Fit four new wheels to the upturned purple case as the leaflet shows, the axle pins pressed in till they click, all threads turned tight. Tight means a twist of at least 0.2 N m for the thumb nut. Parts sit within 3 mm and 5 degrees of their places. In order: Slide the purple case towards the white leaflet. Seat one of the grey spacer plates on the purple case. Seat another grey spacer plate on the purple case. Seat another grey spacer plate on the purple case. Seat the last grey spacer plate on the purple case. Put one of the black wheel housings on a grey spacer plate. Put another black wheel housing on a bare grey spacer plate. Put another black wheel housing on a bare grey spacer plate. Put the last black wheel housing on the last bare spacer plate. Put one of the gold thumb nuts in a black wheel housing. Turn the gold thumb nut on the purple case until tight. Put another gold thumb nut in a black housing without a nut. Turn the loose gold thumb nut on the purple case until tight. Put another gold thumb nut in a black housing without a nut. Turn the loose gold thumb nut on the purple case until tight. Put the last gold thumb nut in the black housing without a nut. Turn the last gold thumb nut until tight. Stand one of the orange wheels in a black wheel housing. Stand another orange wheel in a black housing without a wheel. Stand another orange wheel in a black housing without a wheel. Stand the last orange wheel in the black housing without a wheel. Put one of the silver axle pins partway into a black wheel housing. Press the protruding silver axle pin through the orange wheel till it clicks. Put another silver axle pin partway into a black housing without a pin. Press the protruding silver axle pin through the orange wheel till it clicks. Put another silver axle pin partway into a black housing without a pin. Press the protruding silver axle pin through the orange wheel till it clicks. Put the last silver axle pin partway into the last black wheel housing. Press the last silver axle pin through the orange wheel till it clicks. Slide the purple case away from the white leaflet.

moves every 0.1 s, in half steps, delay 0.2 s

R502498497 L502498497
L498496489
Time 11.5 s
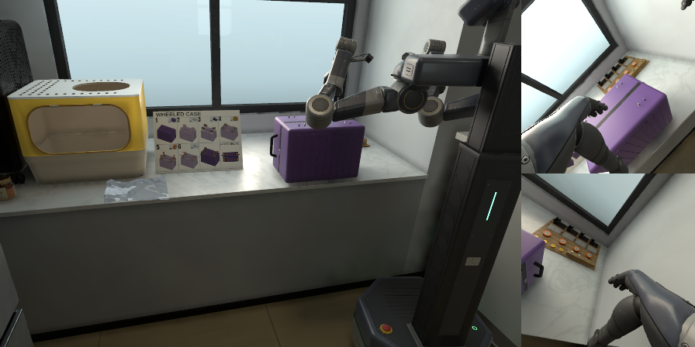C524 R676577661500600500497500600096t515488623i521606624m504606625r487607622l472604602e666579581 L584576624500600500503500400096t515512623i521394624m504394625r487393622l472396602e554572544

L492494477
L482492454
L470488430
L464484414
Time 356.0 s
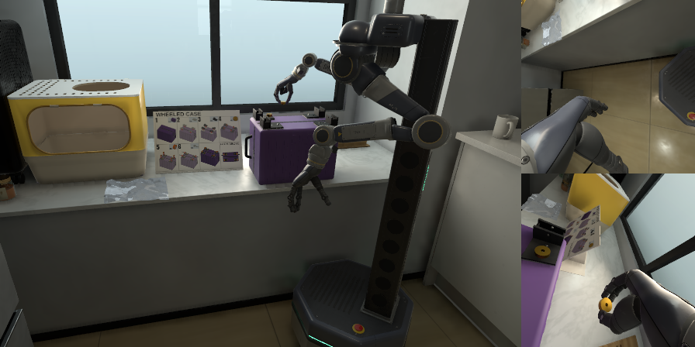C524 R531597696500600500401500517020t515530624i524564625m506565625r490542556l478542551e629570678 L548642509525586455579456458096t515512623i521394624m504394625r487393622l472396602e619568480

R443466406500454500500e441472516
R445472403500450500500e436476508
R446480404499450502500e433482501
R453488408499452502500e437486496
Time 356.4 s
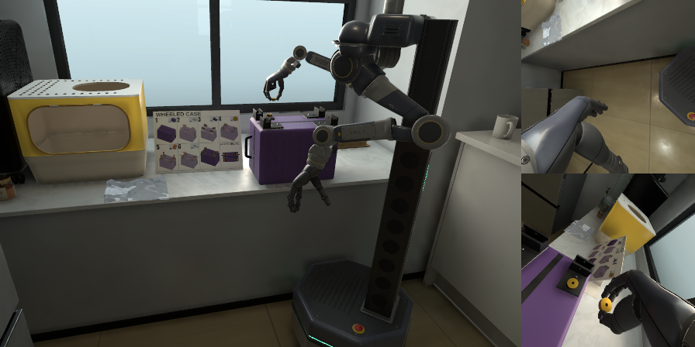C524 R518589676499600500402500481020t515530624i524564625m506565625r490542556l478542551e616564681 L548642509525586455579456458096t515512623i521394624m504394625r487393622l472396602e619568480

R464494424499462502500
R476498450499474502500
R490500475500486500500
R499500490
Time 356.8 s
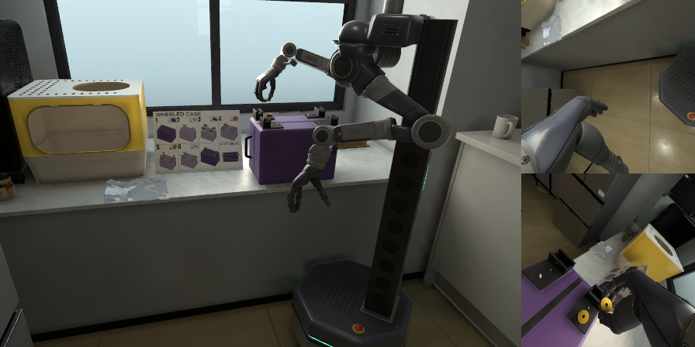C524 R510588660499600500411499454020t515530624i524564625m506565625r490542556l478542551e605562680 L548642509525586455579456458096t515512623i521394624m504394625r487393622l472396602e619568480

hold
hold
hold
B500501499
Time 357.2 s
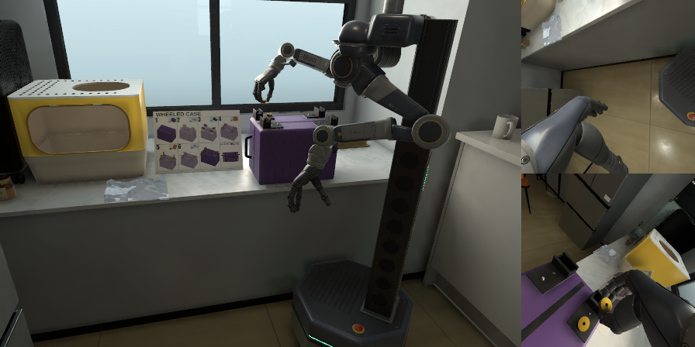C524 R509588658499600500412499452020t515530624i524564625m506565625r490542556l478542551e604562680 L548642509525586455579456458096t515512623i521394624m504394625r487393622l472396602e619568480

B500505495
B500511490
B499517484
B499522479
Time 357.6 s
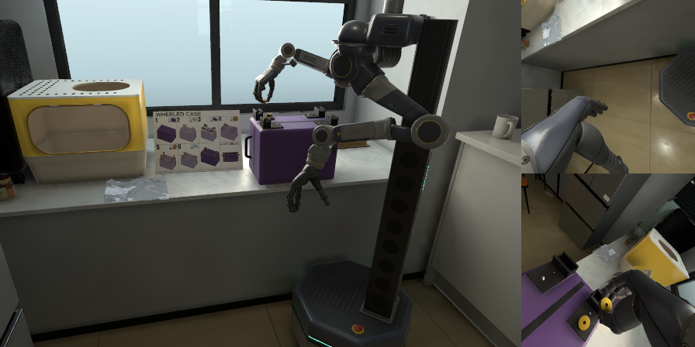C524 R510588659499600499411499454020t515530624i524564625m506565625r490542556l478542551e605562678 L546642509524586455579456457096t515512623i521394624m504394625r487393622l472396602e616568478

Rt502511497r500501500 B499528474
B500533468
B500538463
B500542459
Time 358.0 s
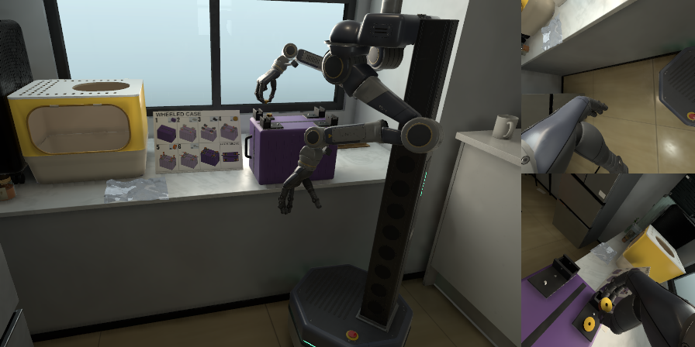C524 R513588656499600500408499462020t516530624i524564625m506565625r490543556l478542551e608562668 L535642503520586453574456450096t515512623i521394624m504394625r487393622l472396602e604568467

B499547455
B499551451
B500555447
B501559444
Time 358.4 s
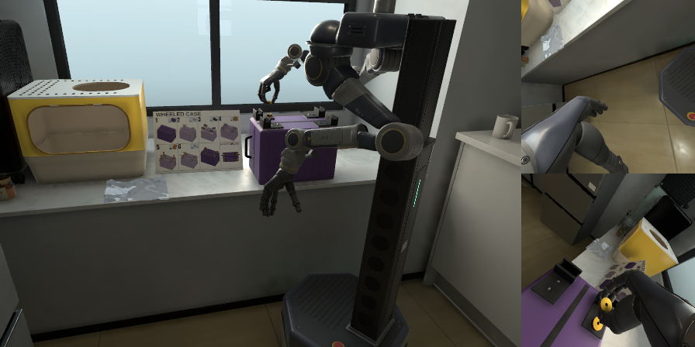C524 R516588652499600500404499473020t516530624i524564625m506565625r490543556l478542551e613562650 L519642497514586451568456441096t515512623i521394624m504394625r487393622l472396602e582568452

B501562440
B501564437
B501567435
B500569434
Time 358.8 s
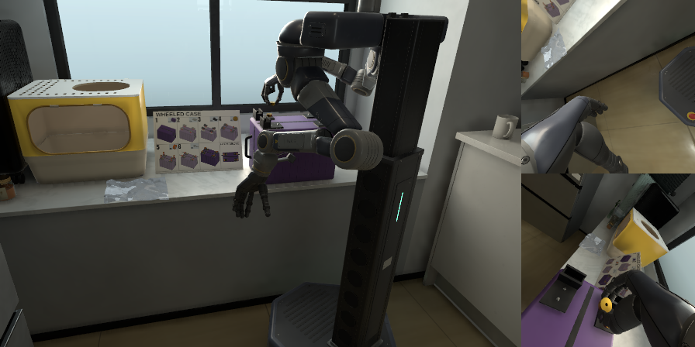C524 R519588645499600500400499491020t516530624i524564625m506565625r490543556l478542551e614562627 L495642493505586449556456430096t515512623i521394624m504394625r487393622l472396602e548568438

B501570432
B501571431
B501573431
B501573430
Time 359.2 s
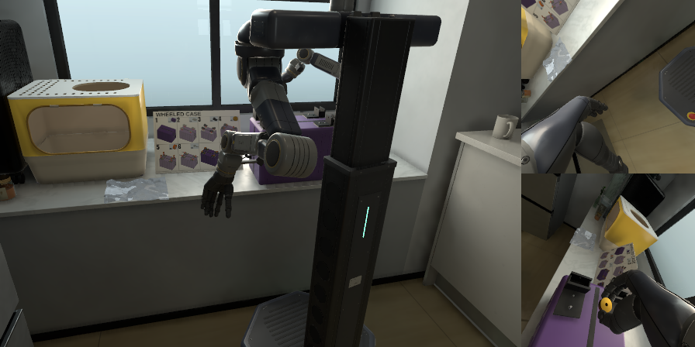C524 R523588637499600500401499512020t516530624i524564625m506565625r490543556l478542551e612562600 L467642493494586450540456420096t515512623i521394624m504394625r487393622l472396602e508568428

B502572430
B501571431
B501570433
B501569434
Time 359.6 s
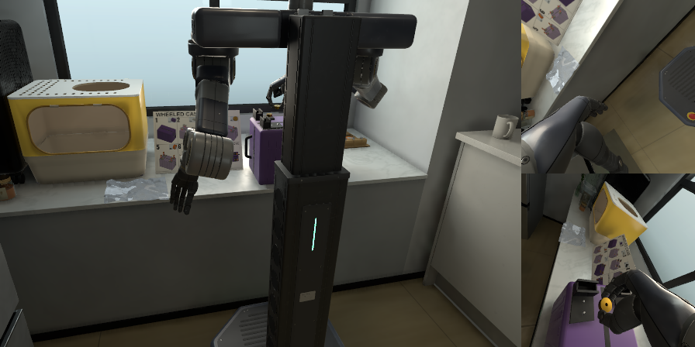C524 R523588629499600501405499533020t516530624i524564625m506565625r490543556l478542551e603562573 L439642499484586452522456413096t515512623i521394624m504394625r487393622l472396602e465568427

B501567435
B500565438
B500562441
B500558444
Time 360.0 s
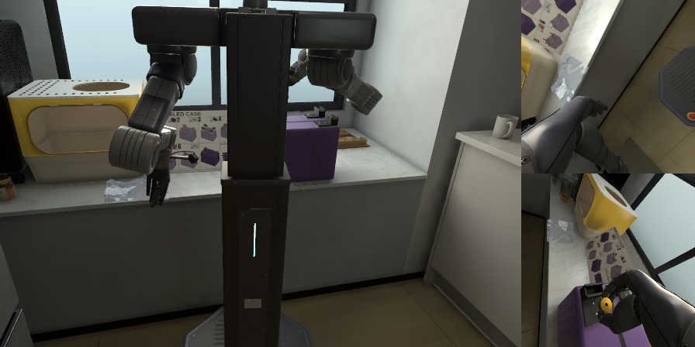C524 R522588621499600501414499551020t516530624i524564625m506565625r490543556l478542551e589562551 L414642510475586456505456411096t515512623i521394624m504394625r487393622l472396602e426568435

B501554447
B500550451
R503500501 B500547455
B499542460
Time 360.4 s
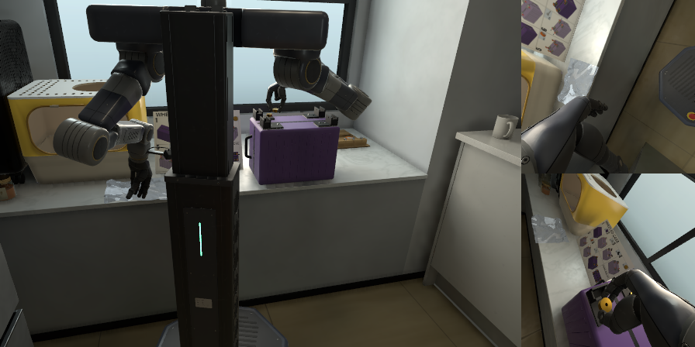C524 R521588614499600501423499564020t516530624i524564625m506565625r490543556l478542551e576562534 L396642523468586461490456411096t515512623i521394624m504394625r487393622l472396602e395568446

B499537464
B499532469
B500527474
B500521479
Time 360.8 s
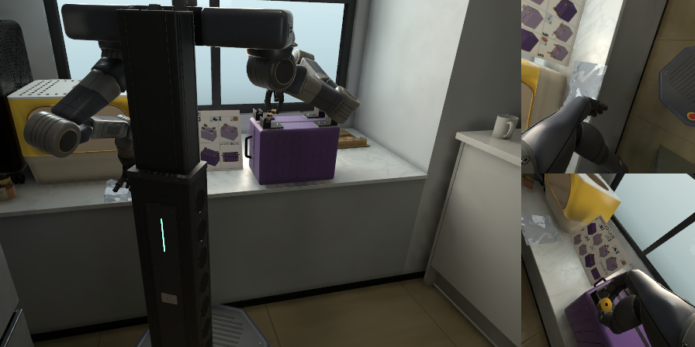C524 R519588610500600501431499572020t516530624i524564625m506565625r490543556l478542551e564562524 L385642533464586464480456413096t515512623i521394624m504394625r487393622l472396602e375568457

B500516485
Rt500511497 B499510490
B499505495
hold
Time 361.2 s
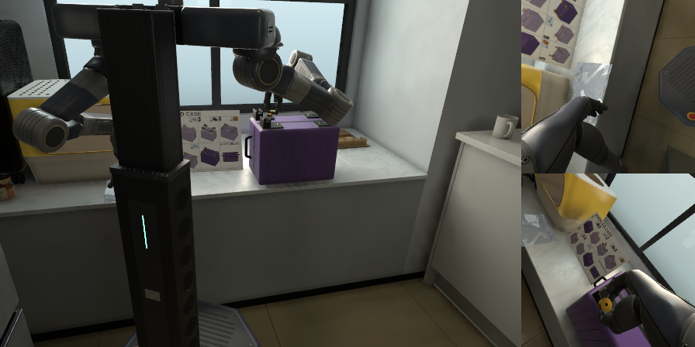C524 R518588609500600501434499575020t516530624i524564625m506565625r490543556l478542551e559562521 L380643539462586466476456414096t515512623i521394624m504394625r487393622l472396602e367568463

hold
hold
hold
hold
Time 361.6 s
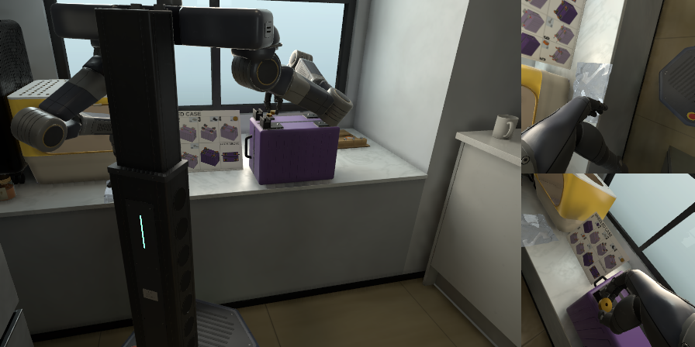C524 R518588608499600501435499576020t515530624i524564625m506565625r490543556l478542551e559562520 L380642538462586466476456414096t515512623i521394624m504394625r487393622l472396602e367568463

hold
hold
hold
R502502507
R506506517
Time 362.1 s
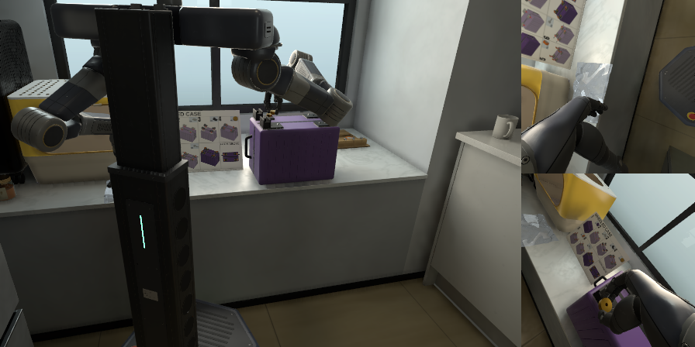C524 R518588608499600501435499576020t515530624i524564625m506565625r490543556l478542551e559562520 L380642539462586466476456414096t515512623i521394624m504394625r487393622l472396602e367568463

R509512534500498500500
R512518548
R517520555500496500500
R518522556
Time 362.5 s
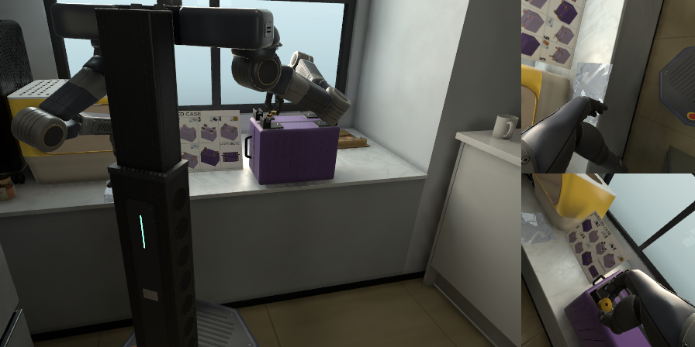C524 R520591614499600500434499575020t515530624i524564625m506565625r490543556l478542551e556561525 L380642538462586466476456414096t515512623i521394624m504394625r487393622l472396602e367568463

R514526546503498500500
R509526534
R506526517
R501524504
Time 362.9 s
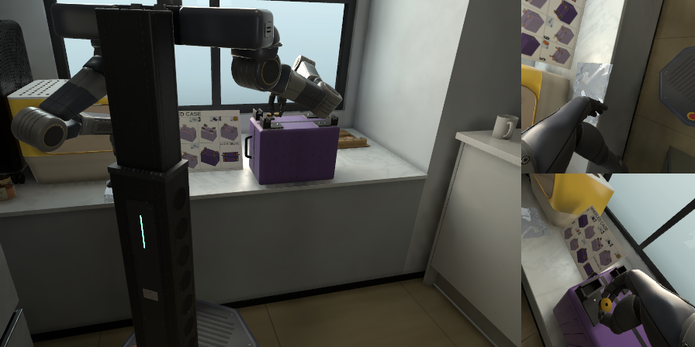C524 R523596625499600501432499574020t515530624i524564625m506565625r490543556l478542551e551560533 L380642539462586466476456414096t515512623i521394624m504394625r487393622l472396602e367568463

R500516497
R500508497
hold
R499500499
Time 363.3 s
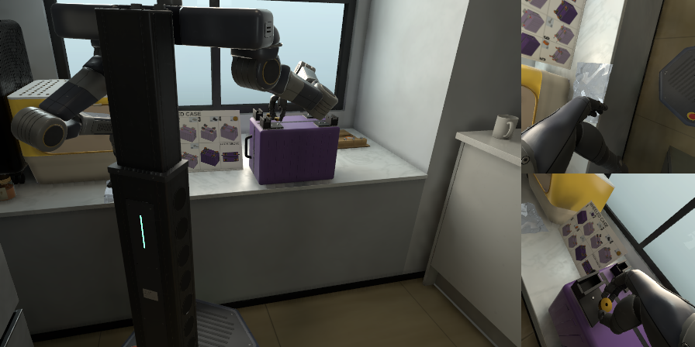C524 R524601627499600501432498574020t515530624i524564625m506565625r490543556l478542551e550561533 L380642539462586466476456414096t515512623i521394624m504394625r487393622l472396602e367567463

hold
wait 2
R500500497
R500500497500498500500e503492503
R501502499
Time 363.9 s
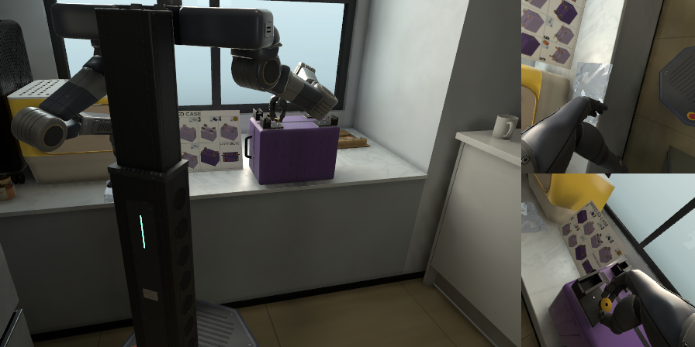C524 R524601627499600501432498574020t515530624i524564625m506565625r490543556l478542551e550562533 L380642539462586466476456414096t515512623i521394624m504394625r487393622l472396602e367568463

R503500497
R500500497499500501500
hold
hold
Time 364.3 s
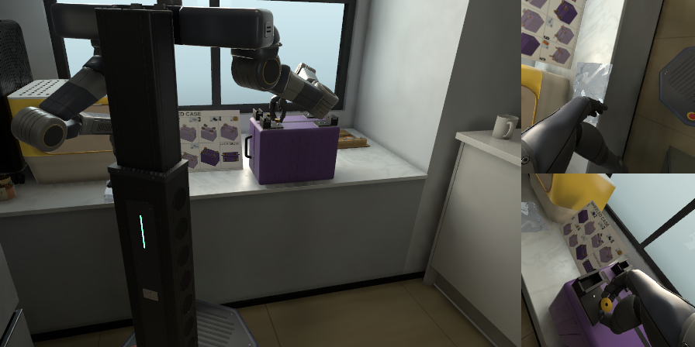C524 R524602627499600501432499573020t515530624i524564625m506565625r490543556l478542551e550561533 L380642539462586466476456414096t515512623i521394624m504394625r487393622l472396602e367567463

hold
hold
R500502497
R500504497501502499500
R500504497
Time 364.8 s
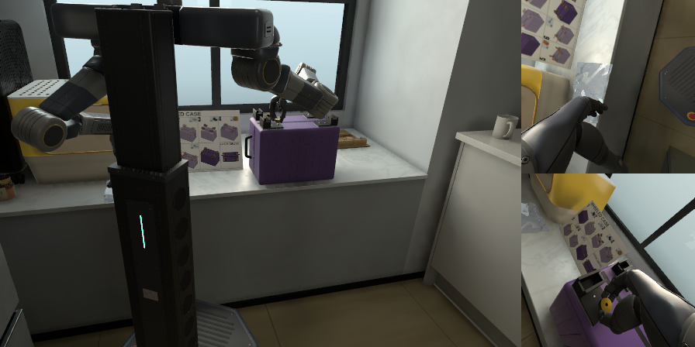C524 R524603627499600501432499573020t515530624i524564625m506565625r490543556l478542551e550561533 L380642539462586466476456414096t515512623i521394624m504394625r487393622l472396602e367567463

R499502499
hold
R499502499
R500502497
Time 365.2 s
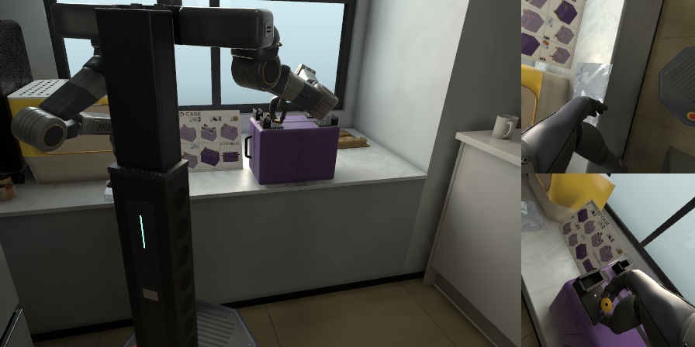C524 R524603627499600501432499574020t515530624i524564625m506565625r490543556l478542551e550561533 L380642539462586466476456414096t515512623i521394624m504394625r487393622l472396602e367567463

R500502497
hold
R499500499
R499500499
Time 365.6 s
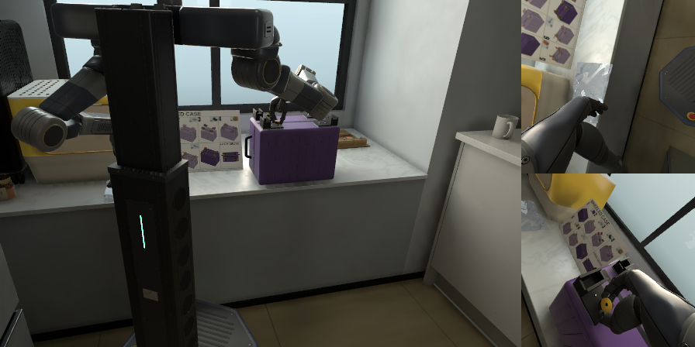C524 R524604627499600501432499574020t515530624i524564625m506565625r490543556l478542551e550562533 L380642539462586466476456414096t515512623i521394624m504394625r487393622l472396602e367567463

hold
hold
hold
hold
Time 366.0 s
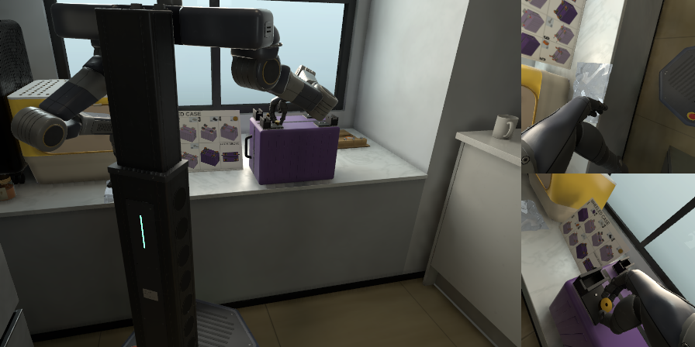C524 R524604627499600501432499574020t515529624i524564625m506565625r490543556l478542551e550562533 L380642539462586466476456414096t515512623i521394624m504394625r487393622l472396602e367567463

hold
R499498499
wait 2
R499498499500508500500t502517495i498492497m499491496
R499498499500518500500t503519494i498491497m499490496
R497498497500530500500t503520494i498490497m500489496
R497498497500542500500m500490496
R499498499500548500500
